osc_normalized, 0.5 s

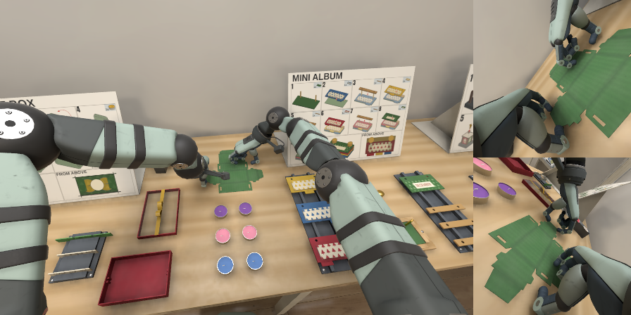R 608 -26 -1, -9 0 -100, -1 100 1, 28, tips 14 11 91, 13 67 92, 5 36 63, -8 34 55. L 546 102 2, 0 -1 -100, -100 -5 0, 18, tips 13 -17 91, 14 -59 91, 5 -37 58, -9 -34 52. Base. Head 0 46. Camera 134 0 525, 69 0 -72, 0 -100 0

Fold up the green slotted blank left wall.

[0.000, 0.000, 0.000, 0.000, 0.000, 0.000, 0.25, -0.001, 0.008, 0.000, 0.000, 0.000, 0.000, 0.000, 0.000, 0.000, 0.000, 0.000, 0.000, -0.001, -0.068, 0.124, 0.004, 0.006, -0.006, 0.65, 0.000, 0.000, 0.000, -0.002, 0.001, 0.003, 0.000, 0.000, -0.009, 0.000, -0.006, -0.013, 0.000, 0.000, 0.000, 0.000, 0.000]
